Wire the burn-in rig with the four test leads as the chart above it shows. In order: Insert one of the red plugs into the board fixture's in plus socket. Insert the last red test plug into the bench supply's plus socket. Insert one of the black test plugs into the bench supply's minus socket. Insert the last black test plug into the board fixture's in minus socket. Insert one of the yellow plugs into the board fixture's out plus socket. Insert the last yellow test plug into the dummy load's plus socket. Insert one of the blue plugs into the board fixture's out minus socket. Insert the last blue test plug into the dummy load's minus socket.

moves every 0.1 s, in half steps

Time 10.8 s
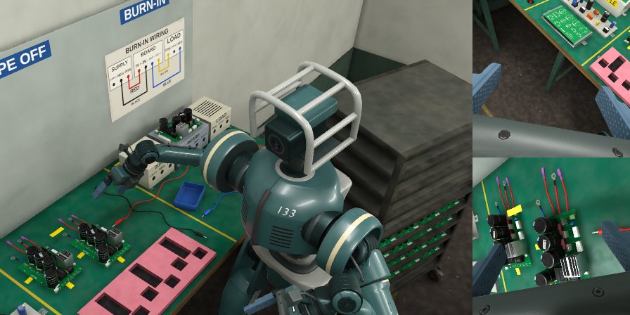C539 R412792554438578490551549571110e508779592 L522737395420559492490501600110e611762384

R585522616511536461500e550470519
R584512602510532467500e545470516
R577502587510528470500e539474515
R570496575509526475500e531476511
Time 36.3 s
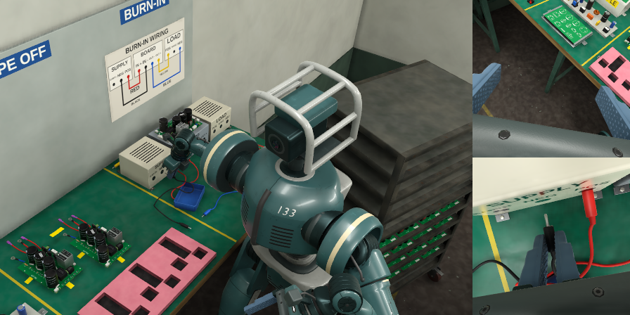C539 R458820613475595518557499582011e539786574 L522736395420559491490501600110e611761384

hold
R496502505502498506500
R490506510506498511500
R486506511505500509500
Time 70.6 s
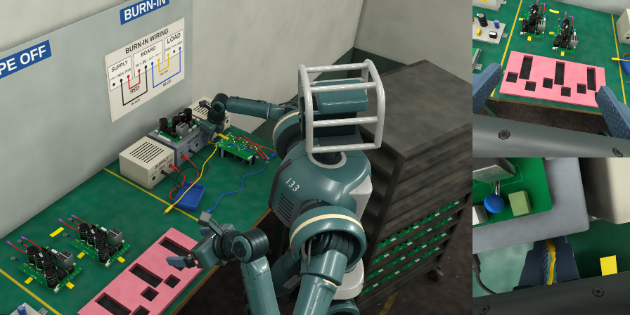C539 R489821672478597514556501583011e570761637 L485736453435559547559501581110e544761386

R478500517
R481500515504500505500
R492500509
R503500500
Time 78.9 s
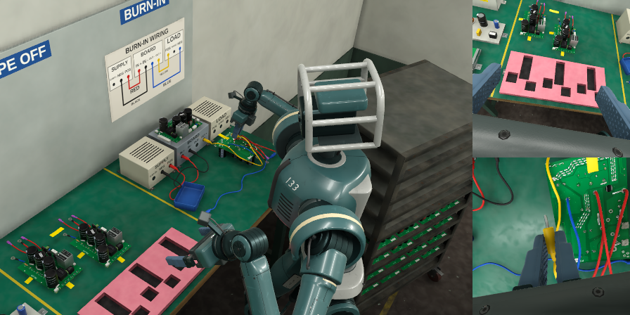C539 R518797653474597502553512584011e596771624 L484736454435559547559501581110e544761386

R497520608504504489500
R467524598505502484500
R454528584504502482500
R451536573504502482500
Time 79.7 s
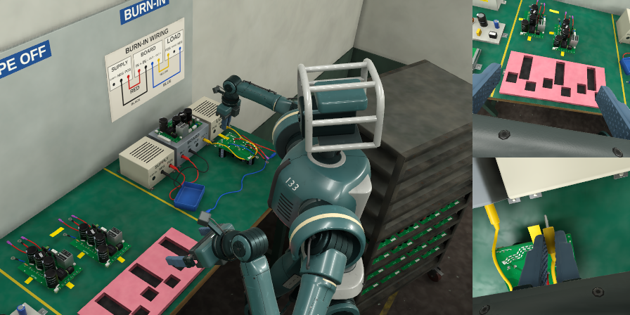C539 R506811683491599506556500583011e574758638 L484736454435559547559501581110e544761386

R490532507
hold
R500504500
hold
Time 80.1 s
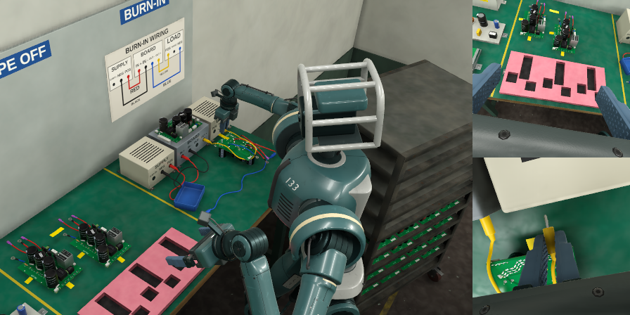C539 R505815684490599506556500583011e572759638 L484736454435559547559501581110e544761386

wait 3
R499500498
hold
hold
R500498500
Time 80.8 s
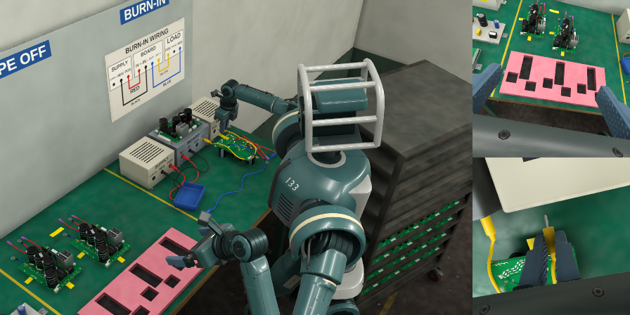C539 R505816684491599506556500583011e572759638 L484736454435559547559501581110e544761386

R502486496
R507470490501502502500
R517450477502502503500
R528438464502500503500
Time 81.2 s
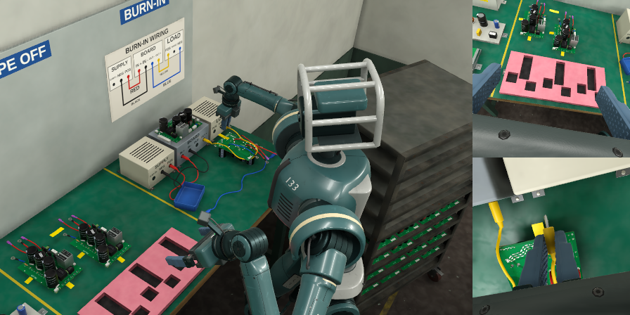C539 R507808680489599508557500582011e576760637 L484736454435559547559501581110e544761386

R540446444504500505500
R549464429504500505500
R556476422502500506500
R555482417502500506500
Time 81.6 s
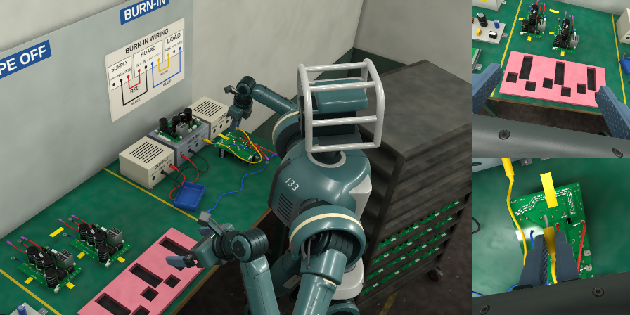C539 R516800668485598510557500582011e590766630 L484736454435559547559501581110e544761386

R548486412501498504500
R538486408501498504500
R514488406500496503500
R491490406498494501500
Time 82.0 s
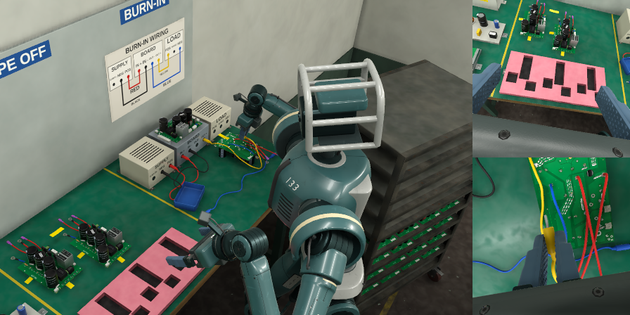C539 R524797647481597512555500583011e600772621 L484736454435559547559501581110e544761386

R466494410497492500500e491486517
R449496418496492498500e475466540
R443496426498492497500e454470545
R439496431498492497500e442478542
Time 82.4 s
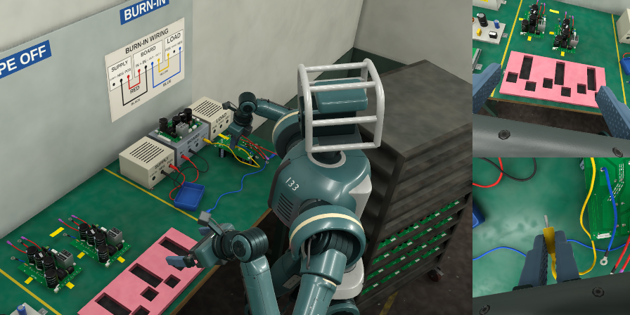C539 R513795630482598510551500586011e595768627 L484736454435559547559501581110e544761386

R452498448496494498500e447484533
R469498466497496500500
R487500483
R495498494
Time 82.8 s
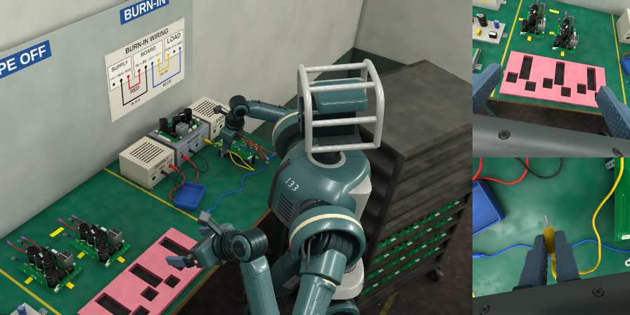C539 R508795624483598509549501587011e587765632 L484736454435559547559501581110e544761386

hold
hold
hold
hold
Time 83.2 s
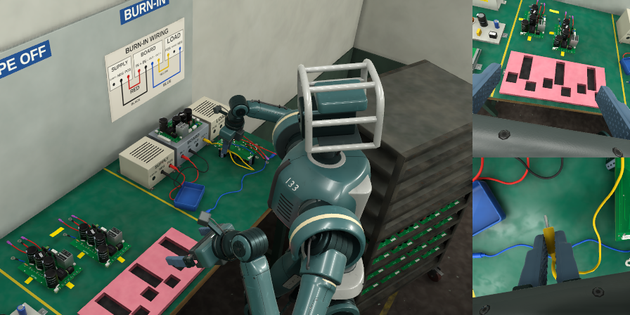C539 R507795624483598509548501587011e587765632 L484736454435559547559501581110e544761386

R483502508498500501500
R465504520497500502500
R436506534494500505500
R415506550492500506500
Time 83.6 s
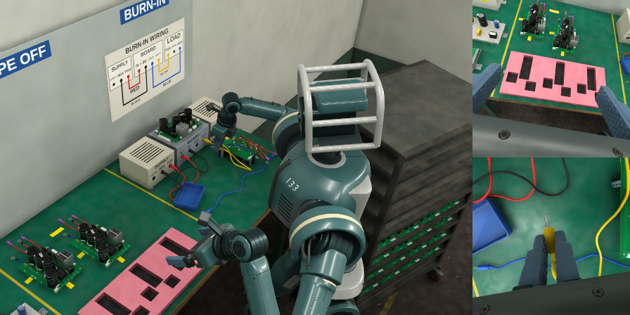C539 R497796629481598505548505587011e582763635 L484736454435559547559501581110e544761386

R413508567492500506500
R429508582492502506500
R466510597494504502500
R506512606498504497500
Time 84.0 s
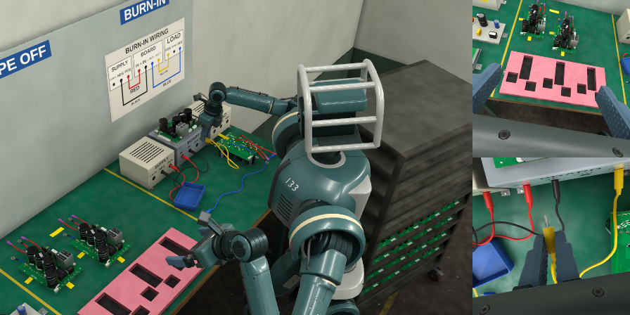C539 R486798647479598500550511586011e572758639 L484736454435559547559501581110e544761386

R538512605502506493500e513496500
R556512598504506492500e519498498
R563512598505508491500e520500497
R562516594504508492500e514498499
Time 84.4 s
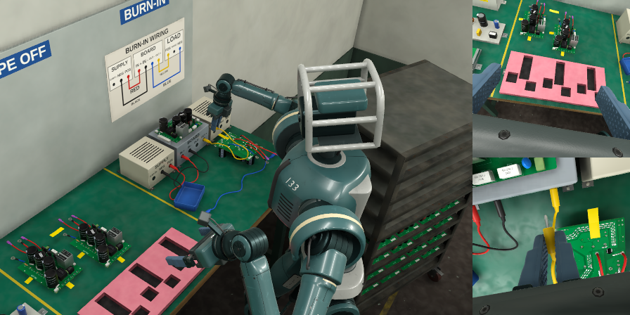C539 R498800668484599503554506584011e575757639 L484736454435559547559501581110e544761386

R551528582504506492500
R534542564504502492500
R520550545505502494500
R513552533504502495500
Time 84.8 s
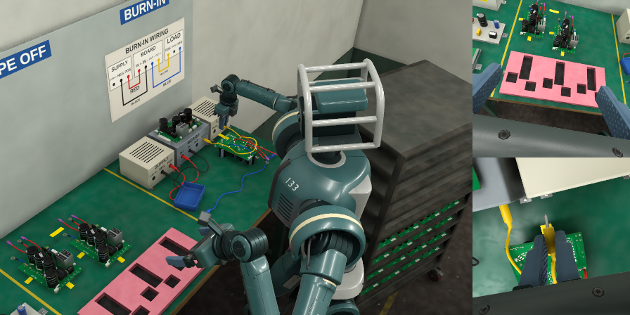C539 R504810681490599505557501582011e575757639 L484736454435559547559501581110e544761386

R507546522
R502536516502500499500
R500520507
R500506503
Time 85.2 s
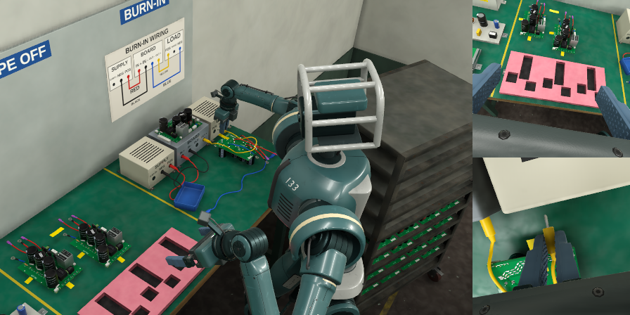C539 R505816684491599506557500582011e573757639 L484736454435559547559501581110e544761386

hold
R500500500
R500502500
R495508504
R492514506
R488514507
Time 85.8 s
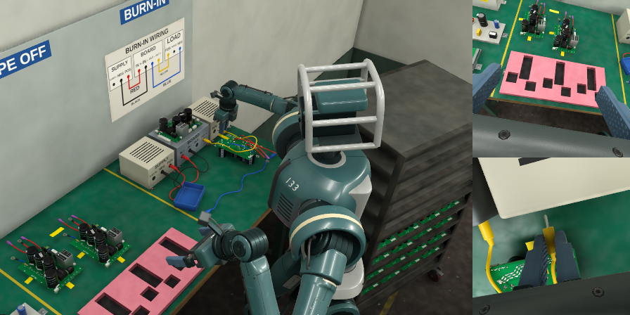C539 R504817684491599506557500582011e571757639 L484736454435559547559501581110e544761386

R488516507
R486510508
R485508509501500502500
R489508509509500511500
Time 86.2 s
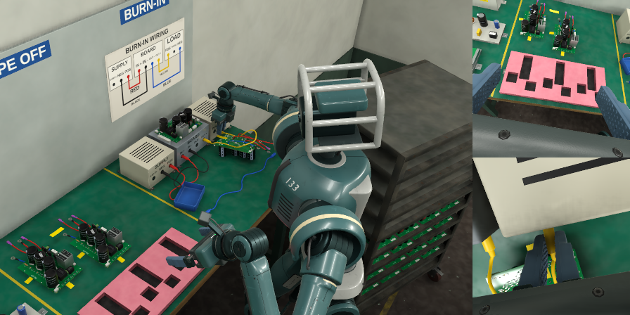C539 R502819686491599506556500583011e568757639 L484736454435559547559501581110e544761386

R492510506514500522500
R492512506520498530500
R492508503518498527500
R488506507512500516500
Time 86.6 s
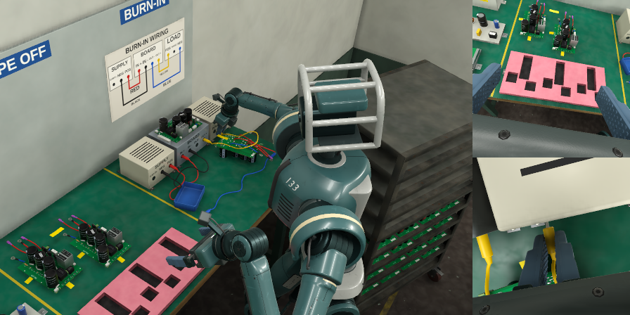C539 R501821687476596516556500583011e577763635 L484736454435559547559501581110e544761386

R481502512
R477500516
R473500518
R473500518
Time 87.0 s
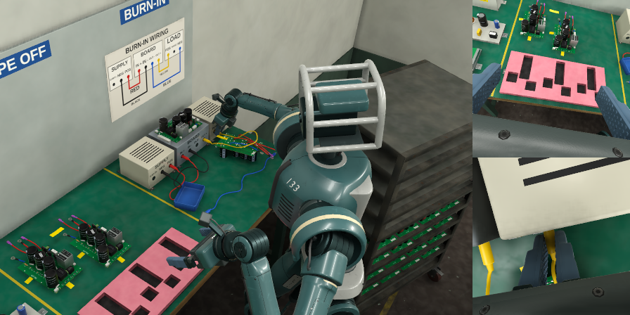C539 R499822688474595518557500582011e575763636 L485736453434559547559501581110e544761386

R480500513
R492500506
R502500499e520500497
R503500498
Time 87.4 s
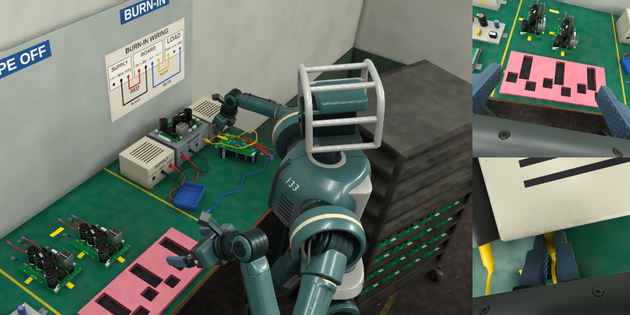C539 R499822688473594519557500582011e577763636 L484736454435559547559501581110e544761386

hold
hold
hold
R499500498
R497500500498500501512
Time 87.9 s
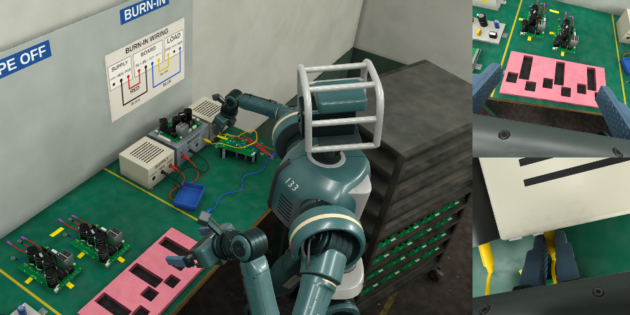C539 R499822688472594520557499582011e577763636 L484736454435559547559501581110e544761386

hold
hold
hold
R500496500
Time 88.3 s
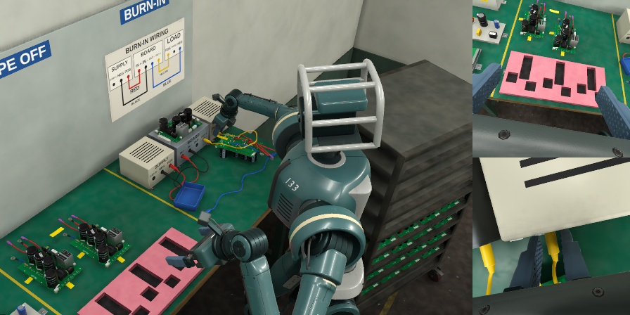C539 R499822688471594519557500582023e577763636 L484736454435559547559501581110e544761386

R502480499499500498500
R501460494496500498504
R498436474488500494500
R494426446483498491506
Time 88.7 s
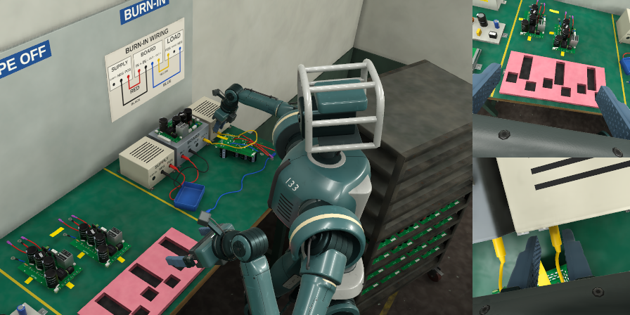C539 R499814686473595515557503582027e577761637 L484736454435559547559501581110e544761386

R482452408475498487500
R473492377469496486500e482490506
R471512361467492487500e482496503
R475516360470486490504e486502501
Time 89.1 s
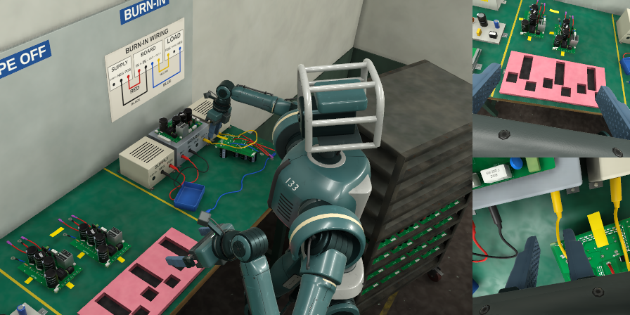C539 R494809662482598495554514583029e574758638 L484736454435559547559501581110e544761386

R481512361476476496500e492506499
R485508363483466501500
R491504361488458507500
R495502362493452513504
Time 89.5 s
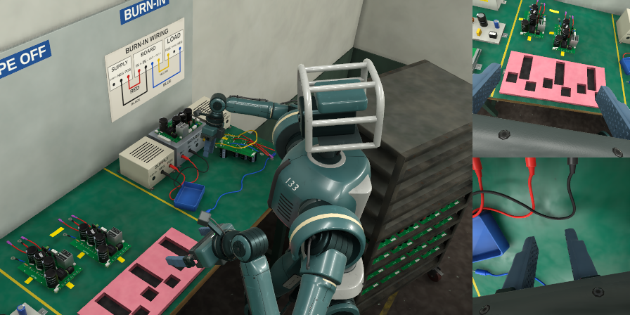C539 R491810633486597479535524591033e573760637 L484736454435559547559501581110e544761386

R502500365498448517500
R504500368500442520500
R507498371503440523500
R507498368505438526503
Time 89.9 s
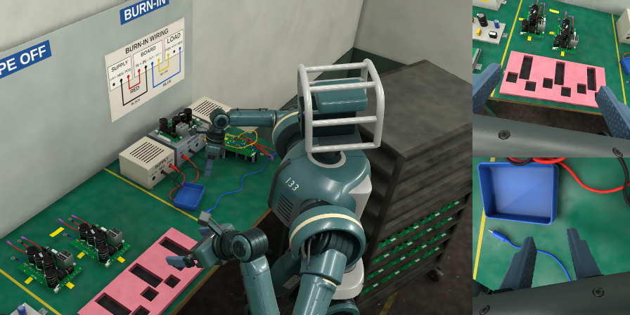C539 R491810609483595474498526597037e574763636 L484736454435559547559501581110e544761386

R508504375510434525500
R508516385511428524500
R508534413516424521500
R508548441519426518500
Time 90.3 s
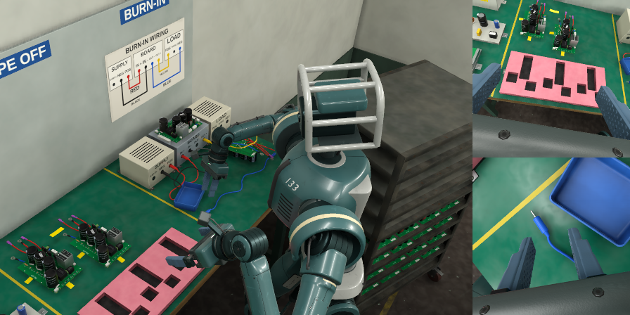C539 R493813582480594473443511581040e568762637 L484736454435559547559501581110e544761386

R506544468517442512500
R502532483510462507500
R502516493505482504500
R500506497
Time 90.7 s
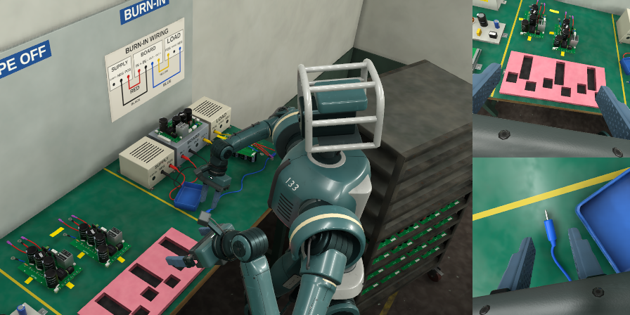C539 R494821577482595476420500560040e564764636 L484736454435559547559501581110e544761386

hold
R500500500500500500500
R500500500500500500496
R499506498
R498514497500500500488
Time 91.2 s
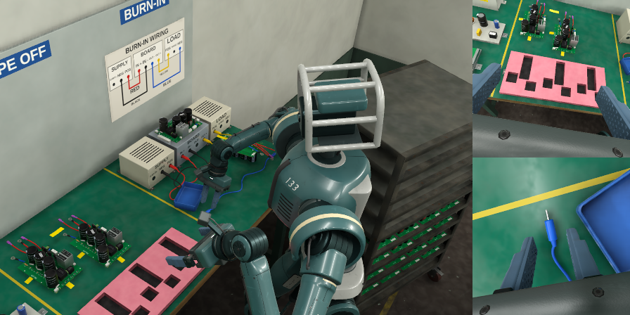C539 R494821577482595476420500560036e564765636 L484736454435559547559501581110e544761386

R496526495
R497536492502500499500
R496536495
R499528498
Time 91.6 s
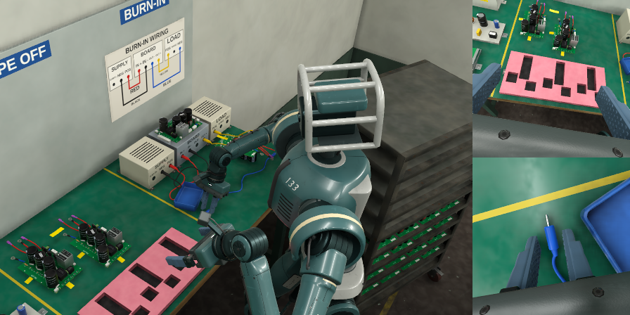C539 R493828576483596477420500560027e563770633 L484736454435559547559501581110e544761386

R501516502
R503506500500500500473
hold
R500502500
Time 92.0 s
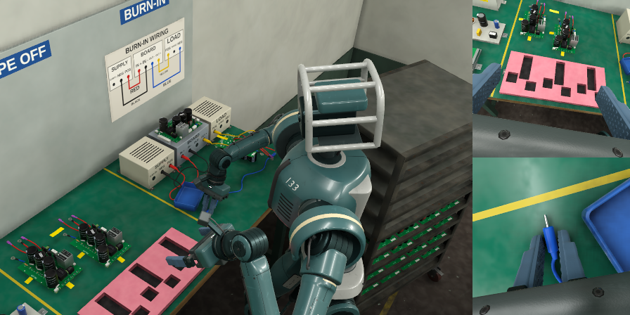C539 R493829576482596477420500560013e564770633 L484736454435559547559501581110e544761386

hold
R499500498
R493490488
R482476473
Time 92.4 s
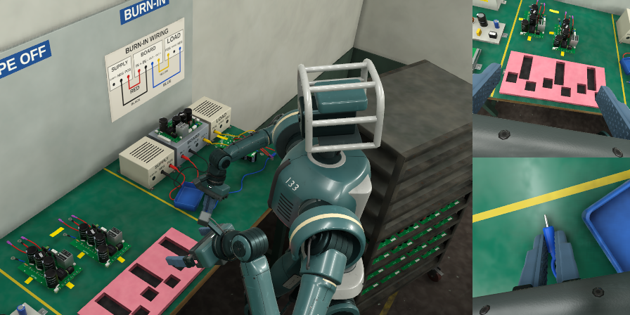C539 R493829576483596477420500560010e563771632 L484736454435559547559501581110e544761386

R468456449500502500500
R454440427498506501500
R443434410498512501500
R438438404498518501500
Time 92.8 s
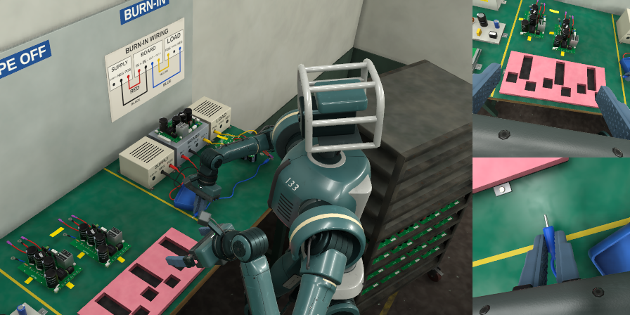C539 R485819563481595477422500562010e549781623 L484736454435559547559501581110e544761386

R435440399498524501500
R433440400496528501500
R429438408496534501500
R431436430496540501500e404482425
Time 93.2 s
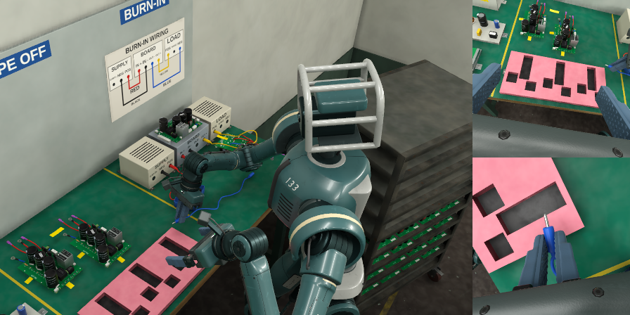C539 R469805540476595479437501578010e526787602 L484736454435559547559501581110e544761386

R448448505496546501500e446458502
R470466586494550499500e501462560
R487482631493548498500e542476581
R499492637496544498500
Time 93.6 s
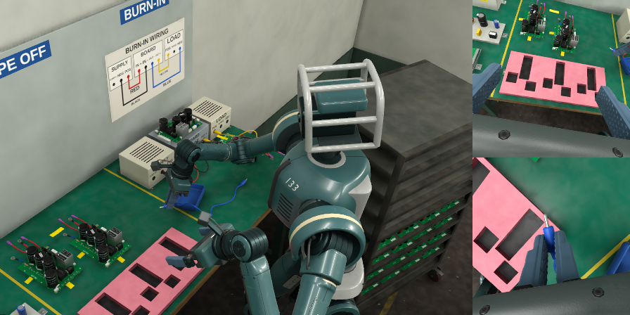C539 R462796552471594485468505594010e523781609 L484736454435559547559501581110e544761386

R505496638499540498500
R511500638499536498500
R515502637500534500500
R520506634500532500500
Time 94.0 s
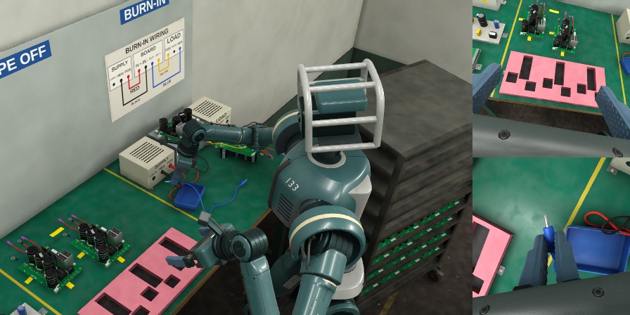C539 R464796581468594492495507600010e539775624 L484736454435559547559501581110e544761386

R524510633502528499500e580466552
R529512632503526500500e580466542
R536516632504526499500e581470533
R539518629504524499500e579480520
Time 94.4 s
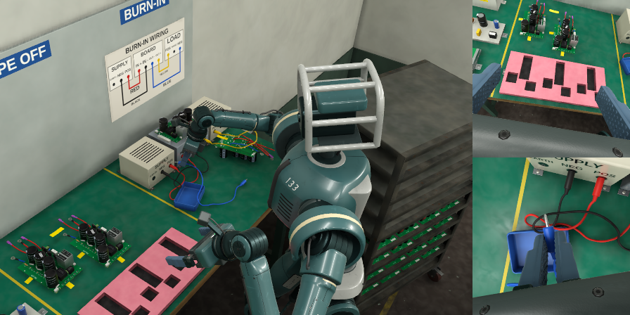C539 R470799609467595499515506599010e556768634 L484736454435559547559501581110e544761386

R541522628506522501500e573494507
R544524625507520500500e563506497
R543526618506520498500
R541530609504520499500
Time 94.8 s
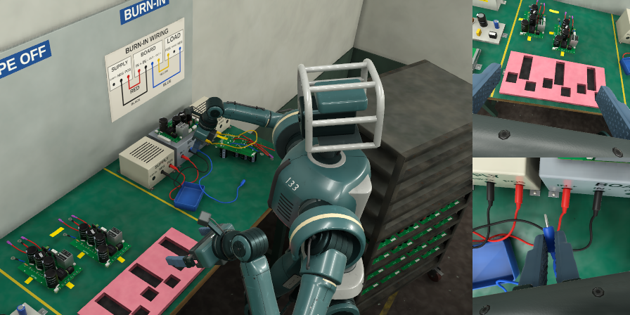C539 R479803636468595507530503595010e570768634 L484736454435559547559501581110e544761386

R537534600503522498500
R533540586502522496500
R525546569500524493500
R520552553498526491500
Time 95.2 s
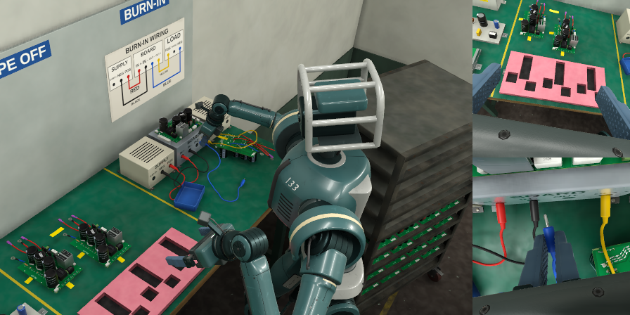C539 R486812655472595513545501589010e574770632 L484736454435559547559501581110e544761386

R510548530498522491500
R504542512497518492500
R501524502
R502508499499504498500
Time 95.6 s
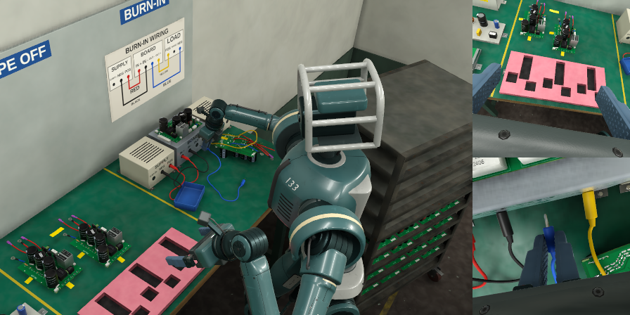C539 R487820659479597514556501583010e572772632 L484736454435559547559501581110e544761386

hold
hold
R492504503505500504500
R486508508508498507500
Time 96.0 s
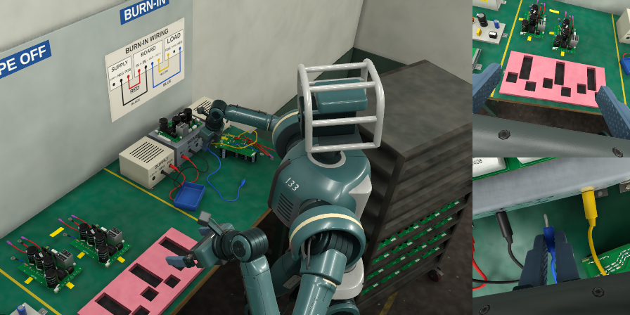C539 R487820659478596515557500582010e572772631 L484736454435559547559501581110e544761386

R483506511505498506500
R483502513
R479500516
R477500516
